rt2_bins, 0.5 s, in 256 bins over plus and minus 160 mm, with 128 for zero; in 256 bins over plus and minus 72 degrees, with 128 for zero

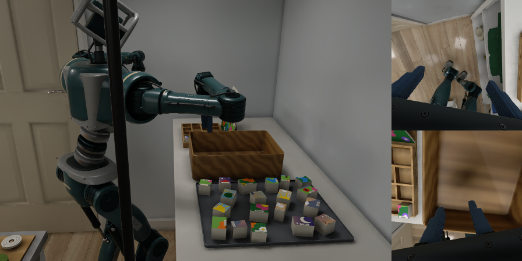R 375 -235 155, 8 -3 -100, -36 -93 0, 42. L 379 263 190, 0 0 -100, 42 -91 0, 110. Base. Camera -568 -1120 630, 66 67 -35, 71 -70 1

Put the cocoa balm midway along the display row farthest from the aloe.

0 101 38 128 127 124 146 158 128 128 128 128 128 128 0 128 128 128
